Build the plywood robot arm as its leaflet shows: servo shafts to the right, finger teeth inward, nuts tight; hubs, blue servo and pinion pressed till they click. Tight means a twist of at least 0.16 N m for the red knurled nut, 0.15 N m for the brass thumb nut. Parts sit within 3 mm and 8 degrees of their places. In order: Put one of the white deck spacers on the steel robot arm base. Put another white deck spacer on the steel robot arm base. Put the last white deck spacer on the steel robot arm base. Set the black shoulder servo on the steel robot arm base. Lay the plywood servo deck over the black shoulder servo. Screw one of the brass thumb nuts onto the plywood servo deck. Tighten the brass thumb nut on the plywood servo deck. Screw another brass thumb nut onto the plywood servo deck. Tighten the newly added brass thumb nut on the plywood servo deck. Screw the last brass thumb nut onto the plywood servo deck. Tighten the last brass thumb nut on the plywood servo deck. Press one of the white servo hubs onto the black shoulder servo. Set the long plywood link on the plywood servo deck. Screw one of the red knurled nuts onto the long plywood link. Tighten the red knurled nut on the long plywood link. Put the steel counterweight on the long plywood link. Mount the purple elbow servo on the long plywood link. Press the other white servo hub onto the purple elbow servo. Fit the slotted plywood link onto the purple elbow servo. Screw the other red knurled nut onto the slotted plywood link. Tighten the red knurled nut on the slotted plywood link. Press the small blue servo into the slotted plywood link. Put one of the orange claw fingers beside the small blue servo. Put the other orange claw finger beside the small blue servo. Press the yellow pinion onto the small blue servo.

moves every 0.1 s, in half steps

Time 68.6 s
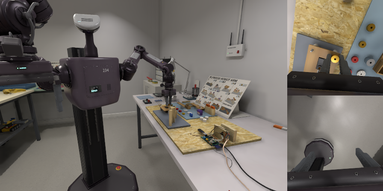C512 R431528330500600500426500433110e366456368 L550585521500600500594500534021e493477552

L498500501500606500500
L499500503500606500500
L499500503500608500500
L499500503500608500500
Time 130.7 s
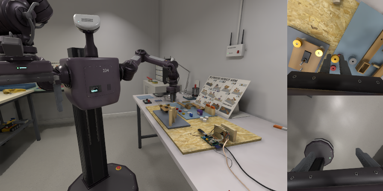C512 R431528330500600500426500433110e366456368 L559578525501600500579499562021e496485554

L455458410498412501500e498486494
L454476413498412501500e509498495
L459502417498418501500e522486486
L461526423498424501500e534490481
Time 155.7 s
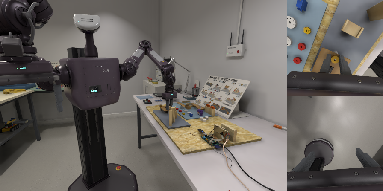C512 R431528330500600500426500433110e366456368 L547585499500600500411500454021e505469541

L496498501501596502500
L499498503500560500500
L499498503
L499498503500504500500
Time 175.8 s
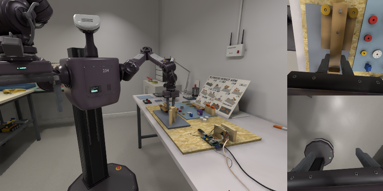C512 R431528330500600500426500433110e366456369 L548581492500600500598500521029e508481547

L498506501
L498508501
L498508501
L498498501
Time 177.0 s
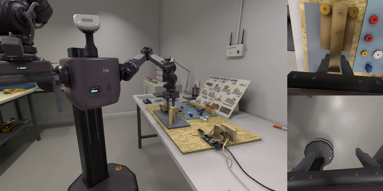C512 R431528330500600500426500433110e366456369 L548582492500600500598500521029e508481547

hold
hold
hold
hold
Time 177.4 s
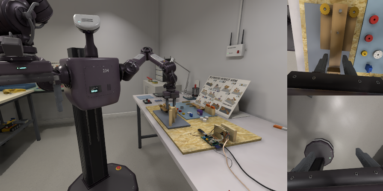C512 R431528330500600500426500433110e366456369 L548582492500600500598500521039e508481547

L499484503
L499464504500500500496
L514458527
L534466558
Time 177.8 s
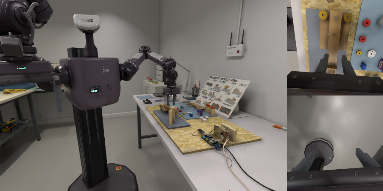C512 R431528330500600500426500433110e366456369 L551575496500600500598500521035e505479547

L548484579
L555500587
L555512587
L551520583
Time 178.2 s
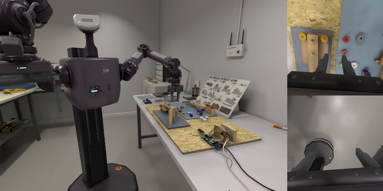C512 R431528330500600500426500433110e366456368 L563576515500600500598500521035e502476547

L542522568
L528518549
L515510529
hold
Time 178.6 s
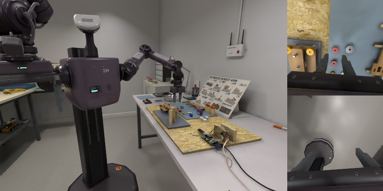C512 R431528330500600500426500433110e366456368 L568580525500600500598500521035e504477546

hold
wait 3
L497498499
hold
hold
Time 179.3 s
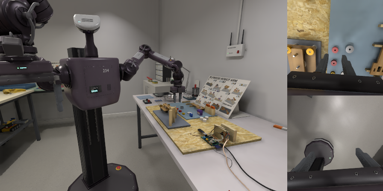C512 R431528330500600500426500433110e366456368 L568580524500600500598500521035e504477546

L497518499
L497540499
L498554501
L499556503
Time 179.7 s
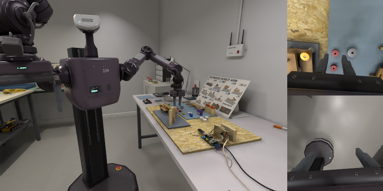C512 R431528330500600500426500433110e366456368 L568589524500600500598500521035e507480547

L498546501
L498532501
L496514499
L496502501
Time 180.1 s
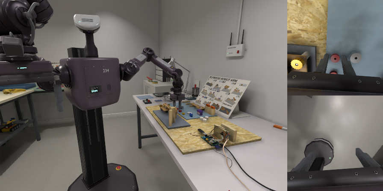C512 R431528330500600500426500433110e366456368 L568595524500600500598500521035e510483546

L498498501
L498498501500500500465
hold
hold
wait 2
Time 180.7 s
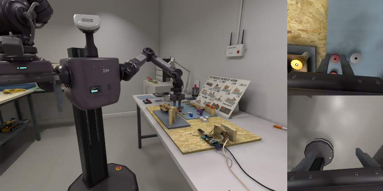C512 R431528330500600500426500433110e366456368 L568595524500600500598500521024e510483546

hold
hold
hold
L497480499500498500500
L492462496500490500500
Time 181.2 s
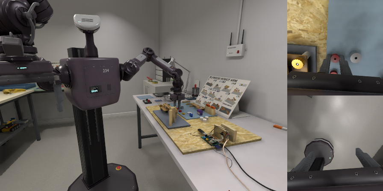C512 R431528330500600500426500433110e366456368 L568594524500600500598500522023e509482546

L479446489500466500500
L464438477500442500500
L454440472500426500500
L453448470500420500500
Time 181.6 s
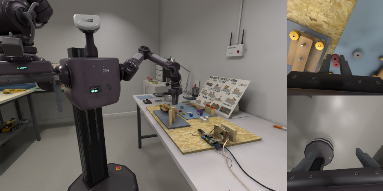C512 R431528330500600500426500433110e366456369 L562581520501600500582499558023e501479549

L451460469500416500500
L451470469498416501500
L451482469498416501500
L453494470498418501500
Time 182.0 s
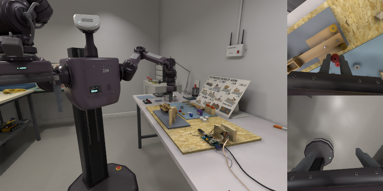C512 R431528330500600500426500433110e366456368 L551575513501600500531500595023e494479552

L460506476500430500500
L470512481500446500500
L483508489498470501500
hold
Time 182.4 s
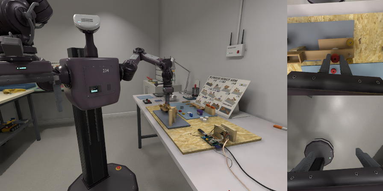C512 R431528330500600500426500433110e366456368 L545577508500600500491500600023e492482554

L498498501
hold
hold
L498500501
L496502501
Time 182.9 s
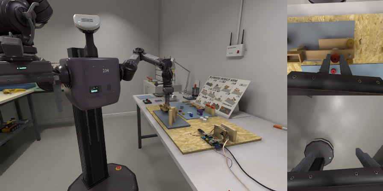C512 R431528330500600500426500433110e366456368 L545577508500600500491500600023e492482554

L496504501
L498504501
L498504501
hold
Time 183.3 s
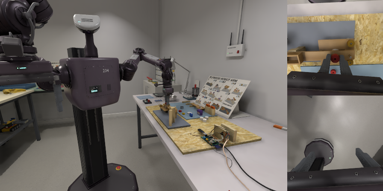C512 R431528330500600500426500433110e366456368 L545578508500600500491500600023e492482554

L498504501
L498508501
L498512501
L498512501
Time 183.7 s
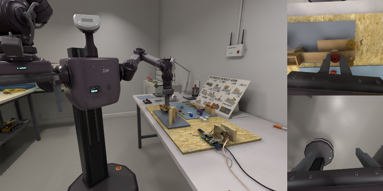C512 R431528330500600500426500433110e366456368 L545580508500600500491500600023e493482554

L498508501
L498498501
hold
hold
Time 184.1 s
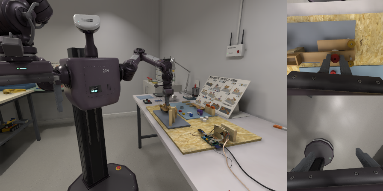C512 R431528330500600500426500433110e366456368 L545580508500600500491500600023e493482554

hold
hold
hold
L498498501500544500500
L498498501500590500500
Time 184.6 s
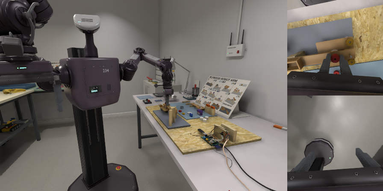C512 R431528330500600500426500433110e366456368 L545580508500600500514500599023e493481553

L498500501500606500500
L498500501502608499500
L498500501502608499500
L498500501500608500500
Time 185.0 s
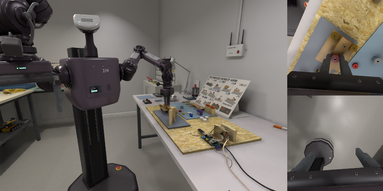C512 R431528330500600500426500433110e366456368 L545580508500600500582500557023e493477551

L498500501500606500500
L498500501502606499500e504488492
L498500501502608499500
L500500500500608500500
